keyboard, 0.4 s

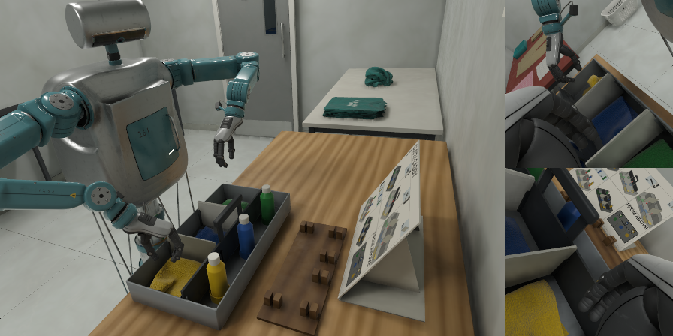R -277 558 662, 1 100 0, 100 -1 1, 32, tips 15 24 124, 21 70 125, 4 71 126. L -127 456 988, 0 100 0, 41 0 91, 45, tips 15 -17 124, 21 -76 126, 4 -77 125. Base. Camera 678, -4 45 89, 100 9 0

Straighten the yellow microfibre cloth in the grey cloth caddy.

R> a7 f20 s10 e15 l1 L> x1
